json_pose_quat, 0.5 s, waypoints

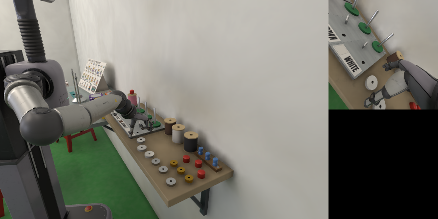R 442 -66 44, 0 0 -100, 84 54 0, 81, tips 13 -11 103, 20 88 105, 5 88 105, -9 34 55. Base. Camera 491 -835 462, 7 92 -38, 100 -7 -1
{"arm": {"position": [0.442, -0.066, 0.044], "rotation": [0.002, 0.478, 0.879, 0.001], "gripper": 0.081, "thumb": [0.013, -0.011, 0.103], "index": [0.020, 0.088, 0.105], "middle": [0.005, 0.088, 0.105], "ring": [-0.009, 0.034, 0.055]}, "base": [0.000, 0.000, 0.000]}

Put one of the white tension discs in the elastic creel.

{"arm": {"position": [0.441, -0.066, 0.039], "rotation": [0.002, 0.477, 0.879, 0.002], "gripper": 0.056, "thumb": [0.013, 0.008, 0.105], "index": [0.020, 0.076, 0.105], "middle": [0.005, 0.073, 0.105], "ring": [-0.009, 0.034, 0.054]}}
